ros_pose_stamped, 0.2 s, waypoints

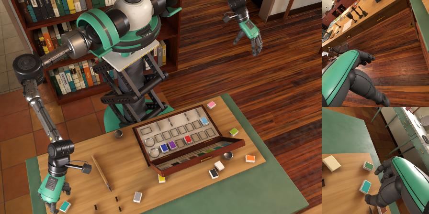R 406 -702 71, -1 0 -100, 36 -93 0, 36, tips 15 12 125, 15 82 125, 6 44 74, -10 41 66, -21 39 59. L 449 342 148, 1 0 -100, -100 -1 -1, 96, tips 15 12 123, 21 -106 124, 4 -106 125, -13 -107 122, -28 -104 102. Base. Camera 903 -722 1075, -42 44 -79, 72 69 0
right_pose: {position: {x: 0.4064, y: -0.7016, z: 0.0706}, orientation: {x: -0.983, y: -0.182, z: 0.006, w: 0.001}}
right_gripper: {position: 0.0360}
right_thumb: {thumb_x: 0.0152, thumb_y: 0.0115, thumb_z: 0.1246}
right_index: {index_x: 0.0151, index_y: 0.0817, index_z: 0.1254}
right_middle: {middle_x: 0.0060, middle_y: 0.0435, middle_z: 0.0740}
right_ring: {ring_x: -0.0101, ring_y: 0.0406, ring_z: 0.0663}
right_little: {little_x: -0.0211, little_y: 0.0391, little_z: 0.0595}
left_pose: {position: {x: 0.4486, y: 0.3419, z: 0.1482}, orientation: {x: -0.709, y: 0.705, z: -0.001, w: 0.004}}
left_gripper: {position: 0.0960}
left_thumb: {thumb_x: 0.0151, thumb_y: 0.0120, thumb_z: 0.1231}
left_index: {index_x: 0.0211, index_y: -0.1057, index_z: 0.1242}
left_middle: {middle_x: 0.0040, middle_y: -0.1062, middle_z: 0.1253}
left_ring: {ring_x: -0.0125, ring_y: -0.1069, ring_z: 0.1216}
left_little: {little_x: -0.0281, little_y: -0.1044, little_z: 0.1022}
base: {forward: 0.0000, left: 0.0000, turn_left: 0.000}

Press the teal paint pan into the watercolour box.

right_pose: {position: {x: 0.4059, y: -0.7038, z: 0.0552}, orientation: {x: -0.984, y: -0.179, z: 0.002, w: -0.002}}
right_gripper: {position: 0.0361}
right_thumb: {thumb_x: 0.0145, thumb_y: 0.0104, thumb_z: 0.1246}
right_index: {index_x: 0.0150, index_y: 0.0810, index_z: 0.1254}
right_middle: {middle_x: 0.0057, middle_y: 0.0434, middle_z: 0.0739}
right_ring: {ring_x: -0.0102, ring_y: 0.0406, ring_z: 0.0665}
right_little: {little_x: -0.0213, little_y: 0.0393, little_z: 0.0586}
left_pose: {position: {x: 0.4485, y: 0.3422, z: 0.1489}, orientation: {x: -0.707, y: 0.707, z: 0.000, w: 0.000}}
